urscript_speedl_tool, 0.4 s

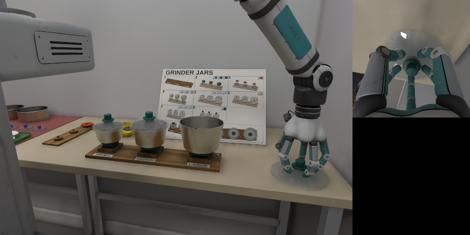R 347 315 584, 0 100 0, 59 0 -81, 53, tips 0 -34 146, 33 -11 147, 20 28 147, -20 28 146, -32 -10 147. Base. Camera 346, 0 27 96, 100 1 0

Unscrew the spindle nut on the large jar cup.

speedl(in_tool([0.001, 0.000, -0.097, 0.00, -0.01, 0.10]), a=5)
rq_move(182)
set_thumb([0.000, 0.004, 0.002])
set_index([-0.003, -0.001, 0.000])
set_middle([-0.002, -0.003, 0.000])
set_ring([0.003, -0.003, -0.002])
set_little([0.004, 0.000, 0.000])
set_base([0.000, 0.000, 0.000])
